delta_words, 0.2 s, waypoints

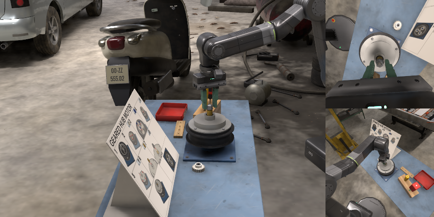R 143 622 1530, 0 100 0, -94 0 -35, 30. Base. Camera 806, -2 38 92, 100 4 0

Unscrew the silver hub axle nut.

R away 1 cw 27 B500500500
